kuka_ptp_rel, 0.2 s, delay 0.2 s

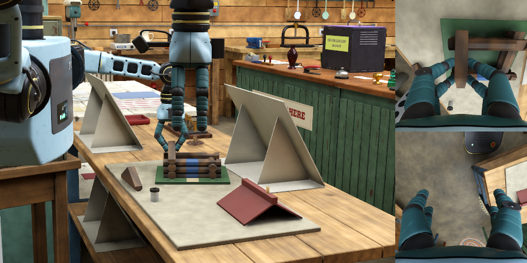R joints -8 132 30 115 -45 86 128, 377 -257 348, 0 0 -100, 0 100 0, 112, tips 19 -66 131, 19 66 131, -19 66 131, -19 -66 131. L joints 91 108 -100 101 -91 80 -5, 316 567 108, 3 -1 -100, 100 4 3, 15, tips 18 16 130, 19 -16 130, -19 -16 130, -19 15 130. Torso joints 672. Base. Camera 384 -1210 516, 1 98 -20, 100 0 1

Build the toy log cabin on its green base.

R: PTP_REL {A1 -0.10, A2 0.07, A3 0.02, A4 -0.09, A5 0.01, A6 -0.03, A7 -0.04}
L: PTP_REL {A1 -0.01, A2 -0.15, A3 0.02, A4 -0.08, A5 0.02, A6 0.03, A7 0.07}
L: GRIP(0.4)
L: SET_thumb({thumb_x 0.1, thumb_y 3.0, thumb_z 2.0})
L: SET_index({index_x 0.0, index_y -3.5, index_z 4.5})
L: SET_middle({middle_x 0.0, middle_y -3.5, middle_z 4.5})
L: SET_ring({ring_x 0.0, ring_y 3.3, ring_z 4.0})
